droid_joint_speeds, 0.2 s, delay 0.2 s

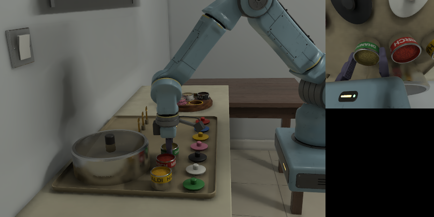R joints -32 39 -8 102 -3 46 0, 527 229 39, 0 1 -100, -11 99 1, 53. Torso joints 527. Base. Camera 369 1107 457, 18 -94 -30, -98 -18 -5

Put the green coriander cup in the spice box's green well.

[-0.01, -0.13, -0.02, -0.01, -0.08, 0.16, -0.03, 0.40, 0.000, 0.000, 0.000, 0.00]
